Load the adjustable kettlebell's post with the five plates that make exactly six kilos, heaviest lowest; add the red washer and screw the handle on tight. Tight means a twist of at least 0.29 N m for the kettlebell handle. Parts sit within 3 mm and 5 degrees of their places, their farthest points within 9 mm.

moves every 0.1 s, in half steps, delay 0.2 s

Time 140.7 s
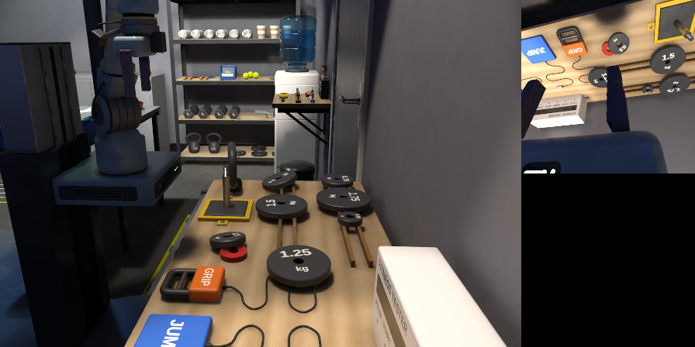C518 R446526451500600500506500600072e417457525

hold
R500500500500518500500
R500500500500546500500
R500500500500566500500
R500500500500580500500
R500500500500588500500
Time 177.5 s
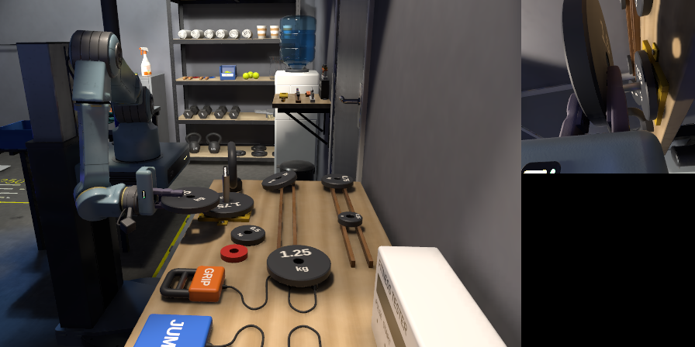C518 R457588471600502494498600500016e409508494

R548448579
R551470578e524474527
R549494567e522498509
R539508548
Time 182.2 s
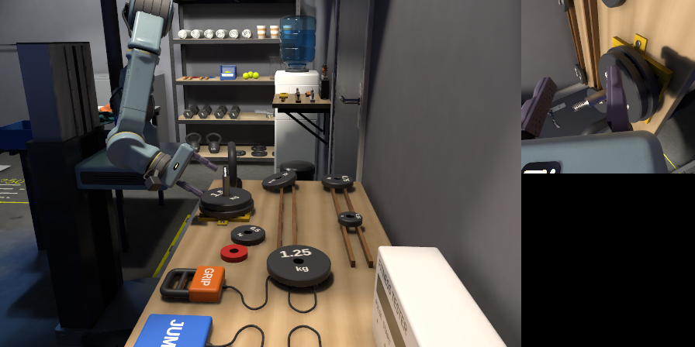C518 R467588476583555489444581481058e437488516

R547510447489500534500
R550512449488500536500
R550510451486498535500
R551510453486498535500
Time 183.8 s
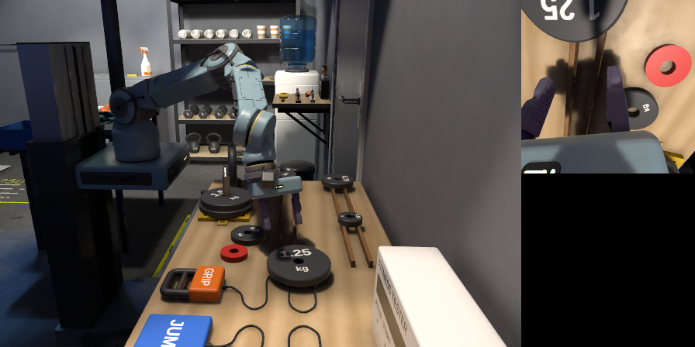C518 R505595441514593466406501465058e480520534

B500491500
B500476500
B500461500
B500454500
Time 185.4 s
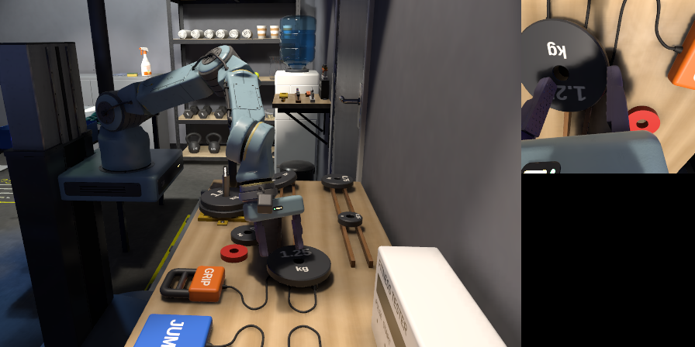C518 R503597416514594467406501465058e478522509

R499516502
R499512502
R499508504504500501500
R498506506510500502500
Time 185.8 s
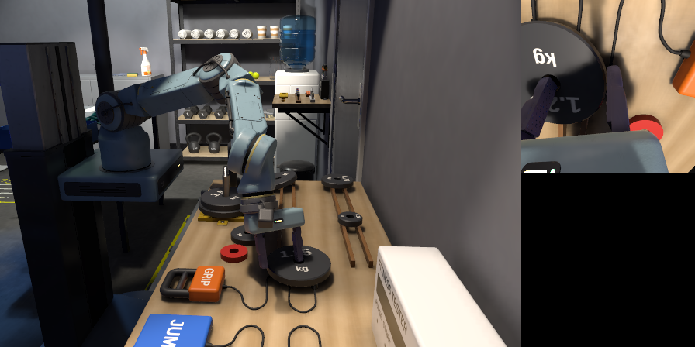C518 R503602416512594468406501466058e478526507

R498506506519498505500
R500508504527498508500
R502510501530500512500
R503510499530500512500
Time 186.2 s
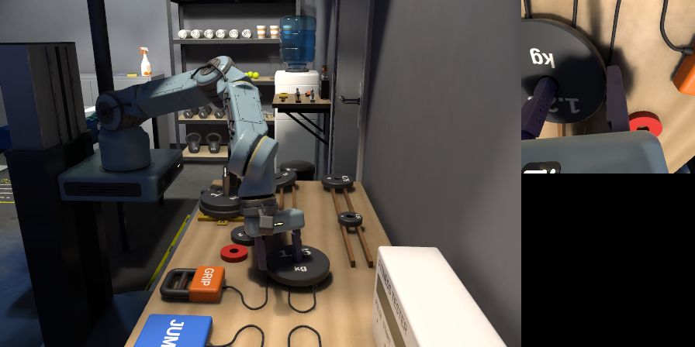C518 R503603417509597478406501466057e477527504

R501512498528500511500
R501512498525500508500
R501510498515500506500
R499504497506500502500
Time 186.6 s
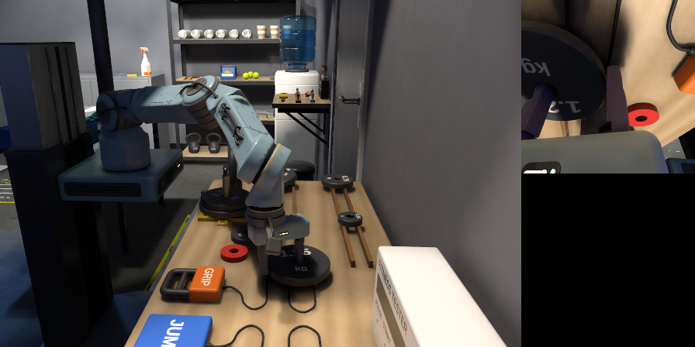C518 R503605417501600499406501466058e470538492

hold
R500500500500502500460
R500500500500500500460
R501500498500500500460
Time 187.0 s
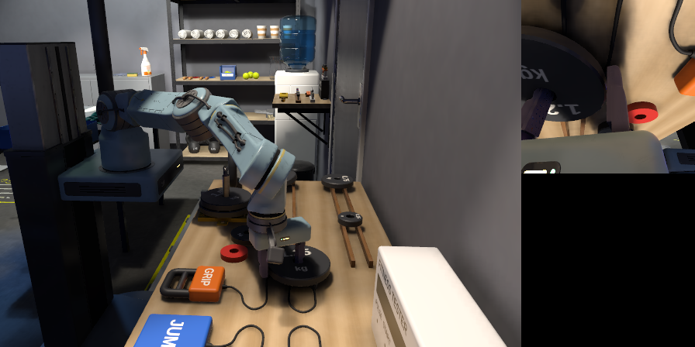C518 R503606417499600504406501466058e465544486

R497500497500500500490
R499500497498500499490
R499500497498502499490
hold
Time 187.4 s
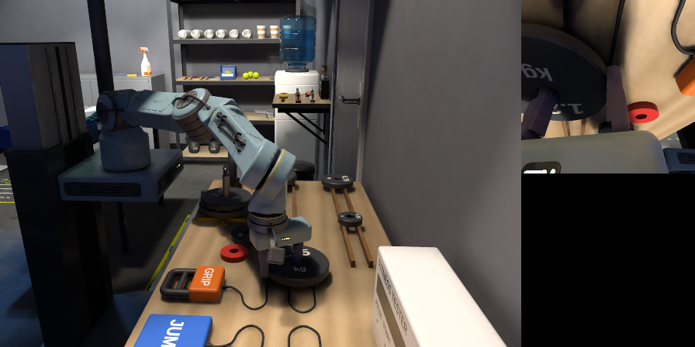C518 R503606417500600505406501465052e465544486

hold
R498500499
hold
hold
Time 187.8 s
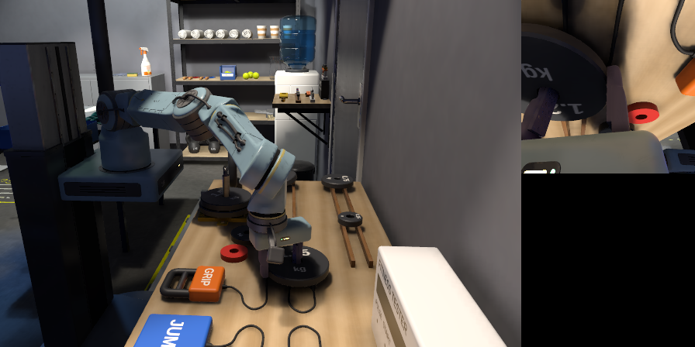C518 R503606417500600504406501466052e465544486

hold
R498480499
R494464500499502502500
R483452510501504498500
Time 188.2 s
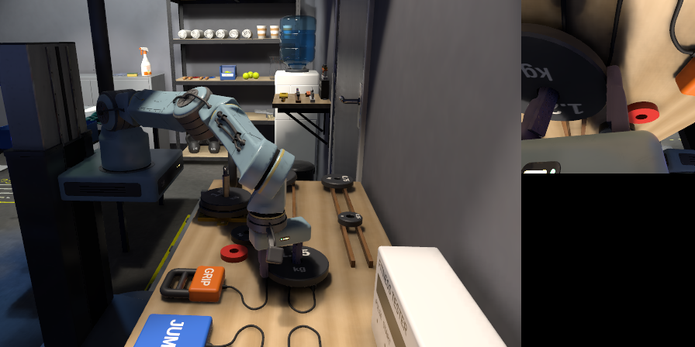C518 R503606417500600504406501466052e466543486

R469446520500508494500
R453454527500510494500
R442468533500512496500
R433478538500512496500e521438549
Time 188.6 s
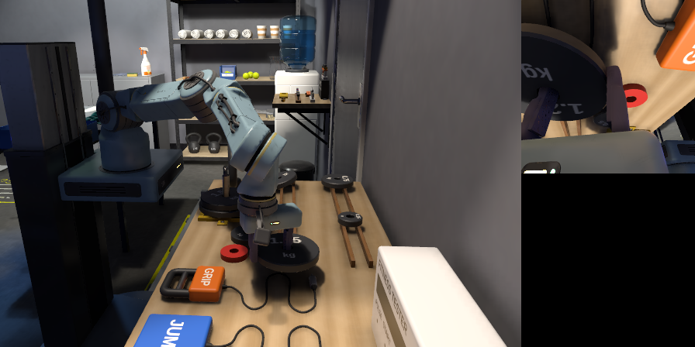C518 R497598419498600503405499470052e469534492

R424478545500514496500e523448552
R414482548500516496500
R409488552500518496500
R409494552500518496500
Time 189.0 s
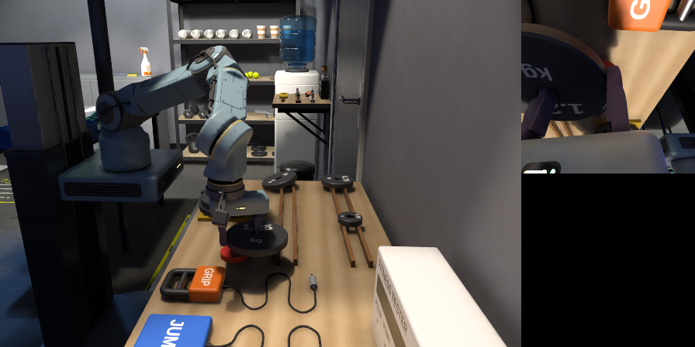C518 R481595428498600502402498480052e474521503

R408502554498518495500
R410510553498516495500
R415518552500516496500
R421526548500518496500e483476495
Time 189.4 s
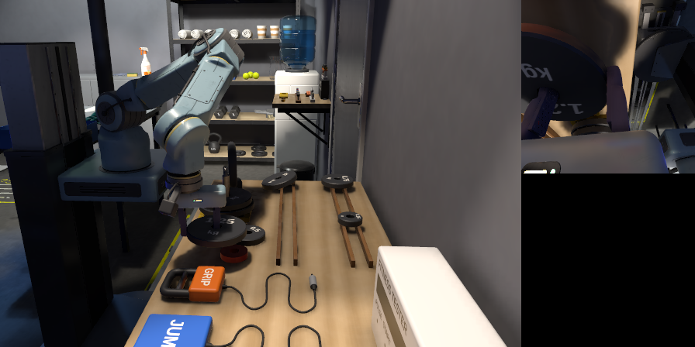C518 R461596439498600501400498493052e475512511

R436532542500516496500e485486490
R459534529500510496500e491498486
R479528515498506495500e493506484
R491520505e494508487
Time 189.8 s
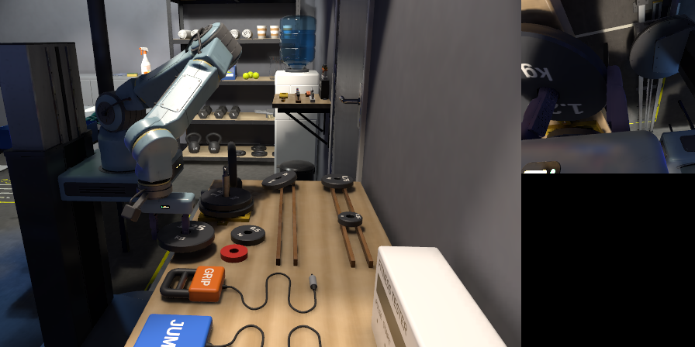C518 R445604449498600501400498504052e474509512

R500508500500500496500e495502491
Re492494493
hold
hold
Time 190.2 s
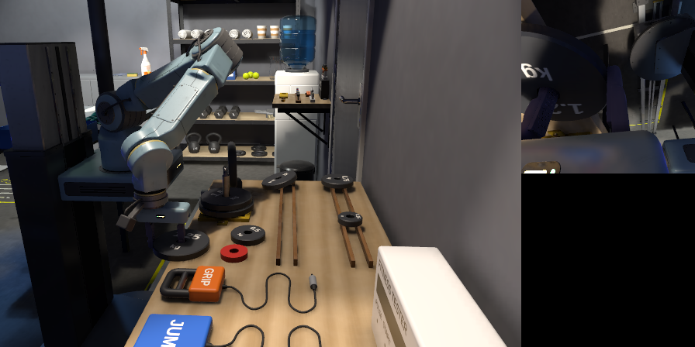C518 R443609450498600500400498506052e474511510

R500494500500500496510
R497502501500500496505
hold
hold
hold
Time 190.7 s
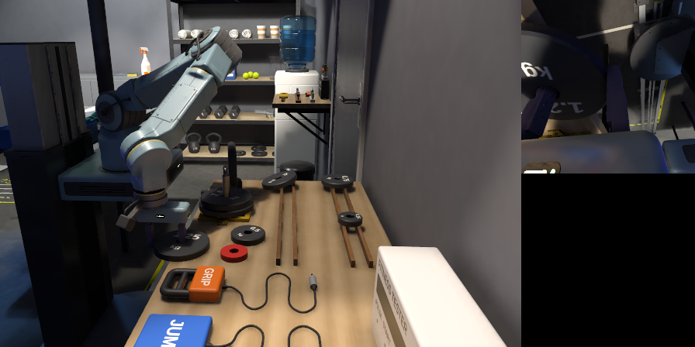C518 R443609450499600500400499506057e473511509

hold
hold
R500482500
R500466500499500497500
R497470501499500487500
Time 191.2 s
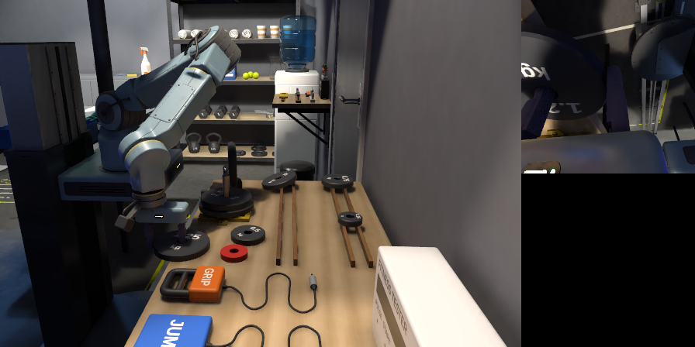C518 R443609450500600500400500506057e473510509

R496488500500500474500
R494498500498502467500
R497502501497500464476
R500502500497500464500
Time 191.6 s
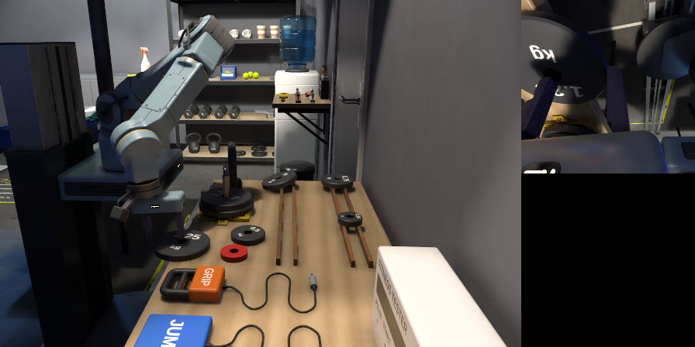C518 R442604450510599500401510506057e468504507

R498504499497500464500
R498506499498500463500
R498506499498500463500
R500504500497500464500
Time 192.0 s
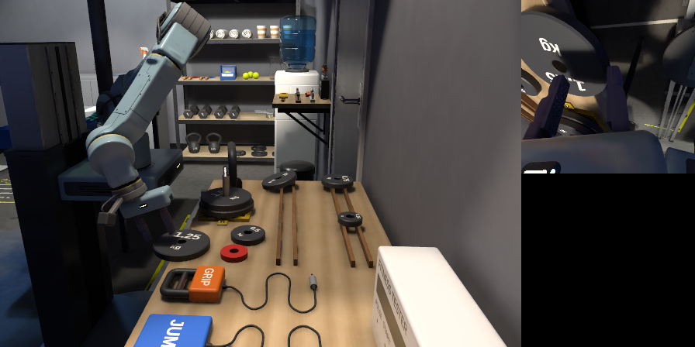C518 R442604450536593498407536505036e456498498

R500506500497500464500
R500506500499500465500
R498506499499500465500
R499506502497500464500
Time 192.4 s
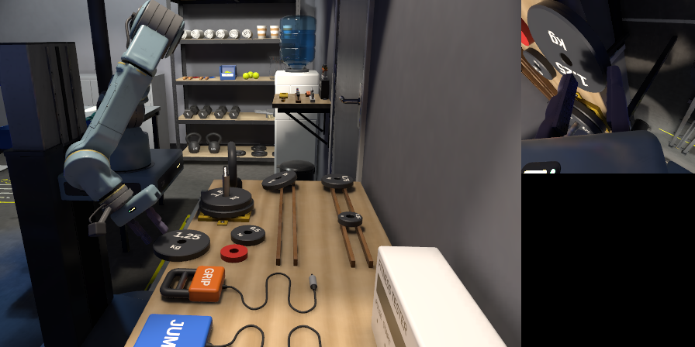C518 R442606450560580496420560504033e443498488

R497508501498500463500
R500508500498500463500
R501506498497500464500
R500506500497500464500
